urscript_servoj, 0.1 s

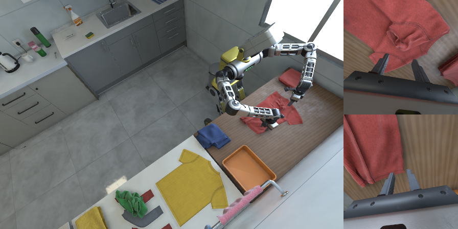R joints 98 32 -109 88 -82 76 -31, 491 -152 92, 0 0 -100, 100 -9 0, 33. L joints 105 38 -112 99 100 -76 81, 458 165 121, 0 0 -100, -41 91 0, 62. Torso joints 365. Base. Camera 651 -923 1345, -49 18 -86, 55 82 -14
servoj([1.7146, 0.5633, -1.9069, 1.5373, -1.4368, 1.3192, -0.5455]) # right
rq_move(178) # right
servoj([1.8335, 0.6620, -1.9545, 1.7230, 1.7497, -1.3231, 1.4192]) # left
rq_move(111) # left
set_torso([0.365])
set_base([0.000, 0.000, 0.0000])

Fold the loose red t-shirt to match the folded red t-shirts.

servoj([1.8302, 0.6511, -1.9420, 1.6700, 1.7624, -1.3412, 1.2740]) # left
